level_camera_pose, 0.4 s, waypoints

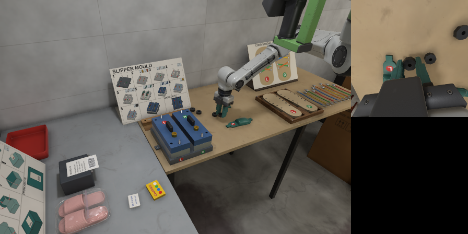R 256 692 999, 0 100 0, -64 0 77, 29. Base. Camera 717, 1 58 81, 100 -1 0
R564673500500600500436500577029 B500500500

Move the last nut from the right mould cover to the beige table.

R564682500500600500450500587020
